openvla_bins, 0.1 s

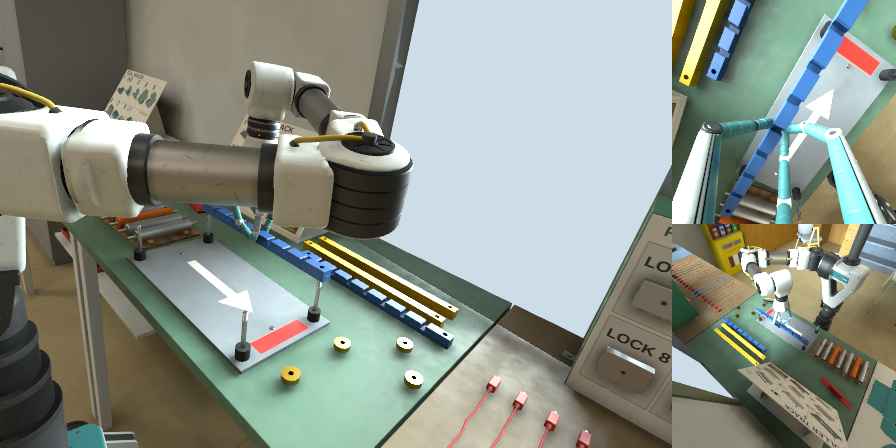R -170 23 780, -17 92 36, -66 17 -74, 9, tips 0 -24 198, 3 3 199, -3 3 199. Base. Camera 453, 16 -91 -38

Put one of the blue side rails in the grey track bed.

127 130 129 128 128 128 65 128 128 128 128 128 128 128 128 128 128 128 128
